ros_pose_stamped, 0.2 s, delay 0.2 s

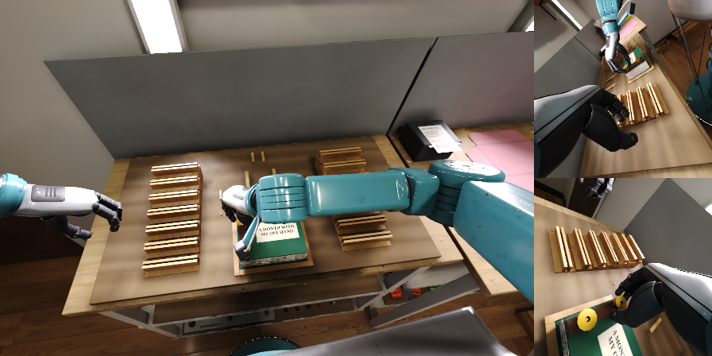R 402 -14 888, 0 -1 -100, 86 51 0, 25, tips 14 26 124, 24 67 126, 6 67 125. L 413 263 944, 0 0 -100, -26 96 0, 33, tips 15 -23 124, 24 -71 125, 7 -70 126. Base. Head -12 52. Camera 132 -16 1383, 60 -13 -79, -20 -98 0
right_pose: {position: {x: 0.4016, y: -0.0136, z: 0.8875}, orientation: {x: 0.496, y: 0.868, z: -0.003, w: 0.001}}
right_gripper: {position: 0.0254}
right_thumb: {thumb_x: 0.0143, thumb_y: 0.0265, thumb_z: 0.1244}
right_index: {index_x: 0.0244, index_y: 0.0671, index_z: 0.1256}
right_middle: {middle_x: 0.0060, middle_y: 0.0667, middle_z: 0.1253}
left_pose: {position: {x: 0.4126, y: 0.2635, z: 0.9439}, orientation: {x: 0.133, y: -0.991, z: -0.002, w: 0.000}}
left_gripper: {position: 0.0326}
left_thumb: {thumb_x: 0.0152, thumb_y: -0.0228, thumb_z: 0.1242}
left_index: {index_x: 0.0235, index_y: -0.0708, index_z: 0.1248}
left_middle: {middle_x: 0.0066, middle_y: -0.0700, middle_z: 0.1255}
base: {forward: 0.0000, left: 0.0000, turn_left: 0.000}
head: {pan: -0.206, tilt: 0.907}

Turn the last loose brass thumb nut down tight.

right_pose: {position: {x: 0.4016, y: -0.0156, z: 0.8879}, orientation: {x: 0.127, y: 0.992, z: -0.002, w: -0.003}}
right_gripper: {position: 0.0268}
right_thumb: {thumb_x: 0.0144, thumb_y: 0.0256, thumb_z: 0.1244}
right_index: {index_x: 0.0244, index_y: 0.0678, index_z: 0.1256}
right_middle: {middle_x: 0.0060, middle_y: 0.0671, middle_z: 0.1254}
left_pose: {position: {x: 0.4125, y: 0.2637, z: 0.9441}, orientation: {x: 0.133, y: -0.991, z: -0.002, w: 0.000}}
left_thumb: {thumb_x: 0.0148, thumb_y: -0.0223, thumb_z: 0.1244}
left_index: {index_x: 0.0235, index_y: -0.0706, index_z: 0.1248}
left_middle: {middle_x: 0.0066, middle_y: -0.0700, middle_z: 0.1256}
base: {forward: 0.0000, left: 0.0001, turn_left: 0.000}
head: {pan: -0.208, tilt: 0.906}
